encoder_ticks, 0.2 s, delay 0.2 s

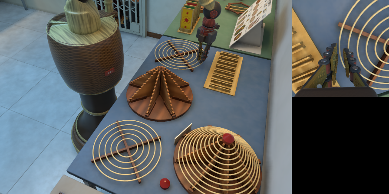R joints -47 35 33 79 0 33 135, 453 450 65, -1 0 -100, -100 -3 1, 13. Torso joints 289. Base. Camera 987 -455 825, -50 46 -73, 68 74 0
1516,2444,2424,2944,2051,2428,3585,13,289,0,0,2048

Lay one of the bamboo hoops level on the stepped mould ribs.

1518,2461,2425,2932,2051,2421,3583,13,289,0,0,2048
